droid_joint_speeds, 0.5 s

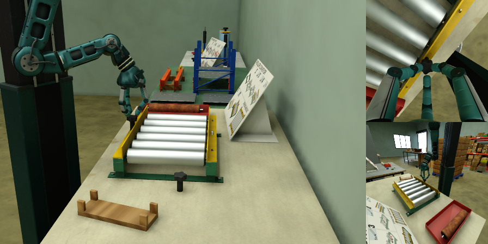R joints -61 -29 134 -19 -71 -151, 199 148 156, -1 -2 -100, -84 -54 2, 22, tips 0 -19 153, 17 10 153, -17 10 152. Torso joints 834. Base. Camera 1078 -813 551, -53 78 -32, 82 57 1

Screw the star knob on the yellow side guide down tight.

[-0.21, 0.07, -0.12, -0.38, -0.20, 0.66, 0.84, 0.000, 0.000, 0.000, 0.000, 0.000, 0.000, 0.000, 0.000, 0.000, -0.001, 0.000, 0.000, 0.000]
